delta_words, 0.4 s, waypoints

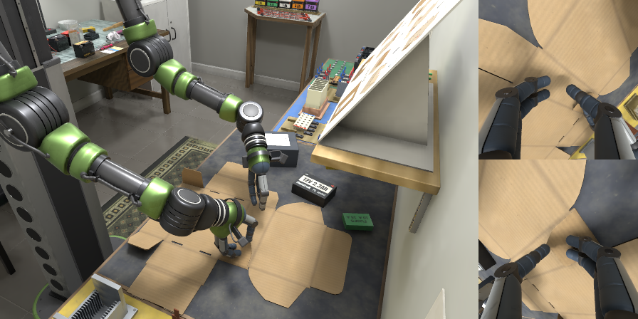R 22 660 594, 31 93 21, -78 37 -51, 24, tips 0 -21 145, 12 20 147, -12 19 146. L 73 635 722, 8 93 -37, 20 -38 -90, 24, tips 0 21 146, 12 -20 147, -12 -20 146. Base. Camera 691, 1 57 82, 100 -3 0

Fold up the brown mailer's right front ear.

R down 1 away 3 tipright 1 open 12t500500500i500500500m500524504 L left 4 down 33 near 14 tipaway 0 close 1t500501500i500500500m500500500 B500500500
